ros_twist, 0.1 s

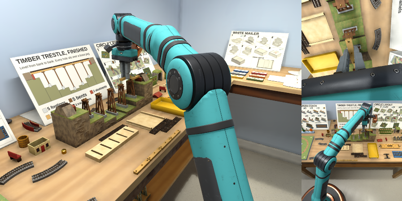R 854 287 162, 0 0 -100, 59 80 0, 13. Base. Camera -134 241 445, 92 -6 -38, -7 -100 -1

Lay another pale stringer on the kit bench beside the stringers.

twist: {linear: {x: -0.102, y: -0.116, z: -0.024}, angular: {x: 0.00, y: 0.00, z: 0.00}}
gripper: {position: 0.009}
cmd_vel: {linear: {x: 0.000, y: 0.000}, angular: {z: 0.00}}
